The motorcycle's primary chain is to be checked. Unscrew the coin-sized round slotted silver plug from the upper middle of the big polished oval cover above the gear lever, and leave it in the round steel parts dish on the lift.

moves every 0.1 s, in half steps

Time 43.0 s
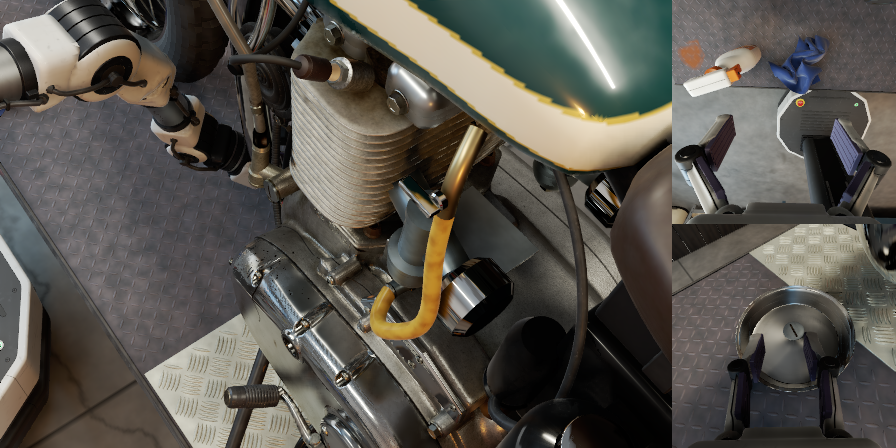C560 R510798439585553503501504400042e442698416 L370728508500600500560500420096e347600490

R409452502496474480500
R402460487495480485500
R401472471496488487500
R399484459494492489500
R402494451495494493500
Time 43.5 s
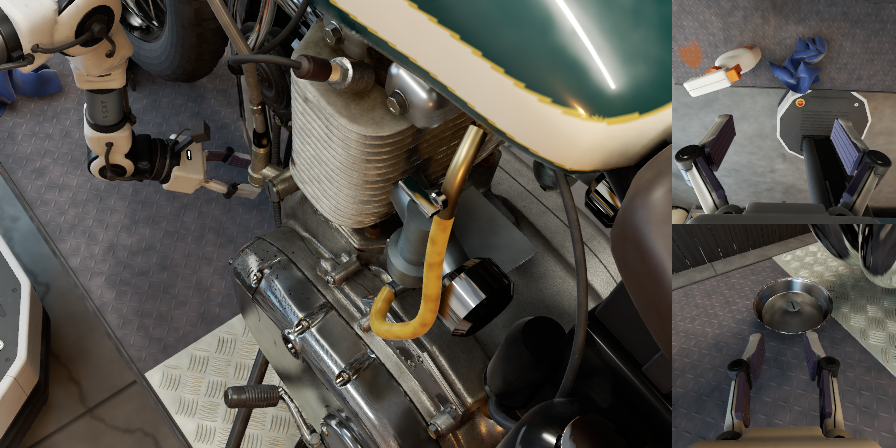C560 R484790433589543514516500401042e437688424 L370728508500600500560500420096e347600490

R405498444497494494500
R408502439499494494518
R407504438499492496500
R421504445498492498500
R445502457498492500500
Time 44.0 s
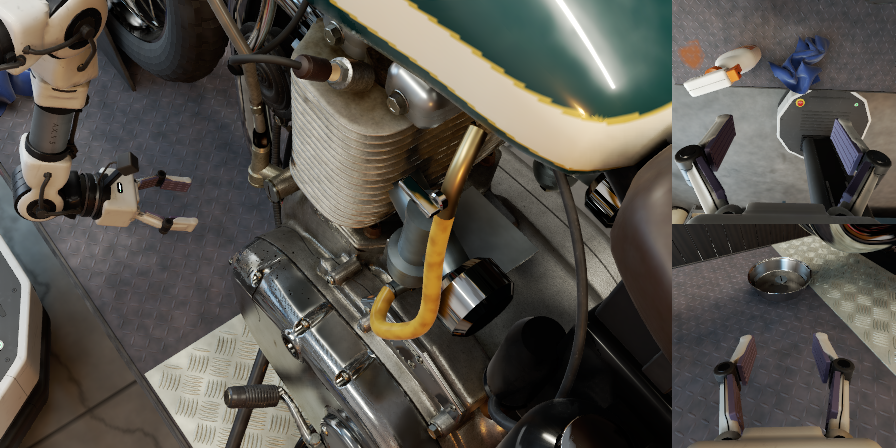C560 R462791420589542520523499403060e432693427 L370728508500600500560500420096e347600490

R471502473
hold
hold
hold
hold
R498498498
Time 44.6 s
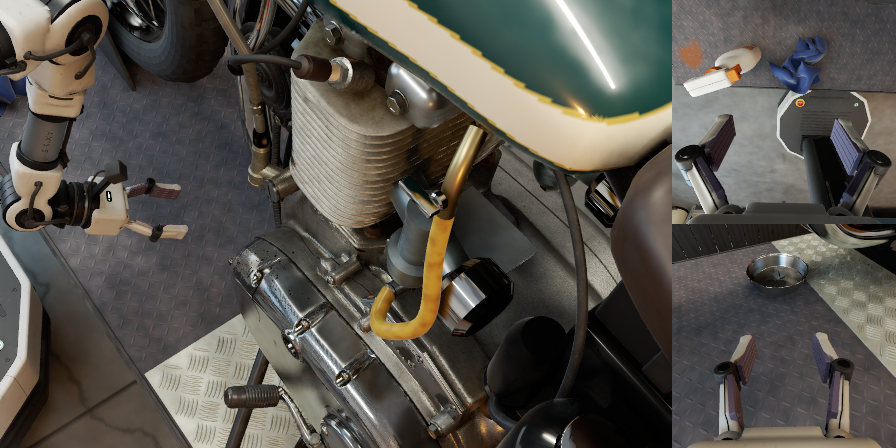C560 R460791418588542521524498403060e432695426 L370728508500600500560500420096e347600490

hold
hold
hold
hold
hold
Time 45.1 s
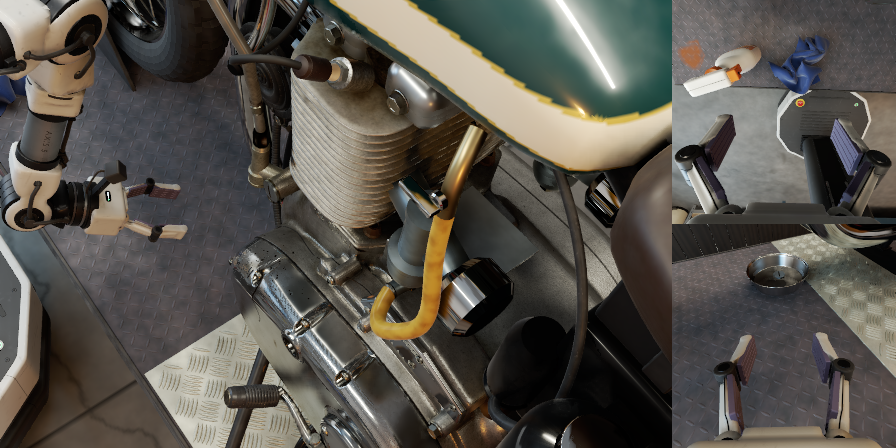C560 R460791417588542521524498403060e432695426 L370728508500600500560500420096e347600490

hold
hold
hold
hold
hold
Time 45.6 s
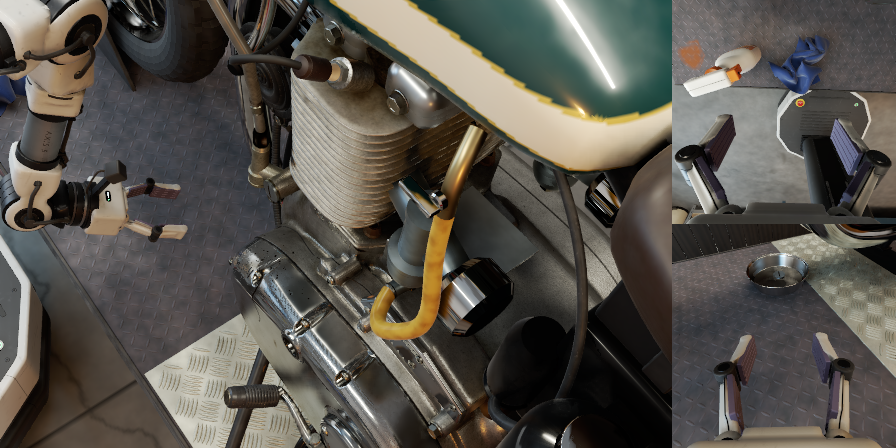C560 R460791418588542521524498403060e432695426 L370728508500600500560500420096e347600490

done
